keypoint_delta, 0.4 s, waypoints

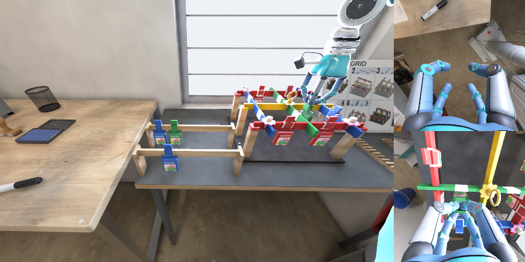R 353 190 398, 1 100 -1, 69 0 73, 7, tips 0 -10 122, 9 0 123, 0 11 122, -10 0 123. L -393 58 10, 0 100 0, 82 0 58, 48, tips 0 31 123, 31 0 123, 0 -31 123, -31 0 123. Base. Head -32 38. Camera 1140, 0 62 79, 100 0 0

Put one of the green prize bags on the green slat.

R492502500505500506496500496t500514491i477500485m500481487r523500485 L500500500496500497504500502t500500500i500500501m500500500r500500500
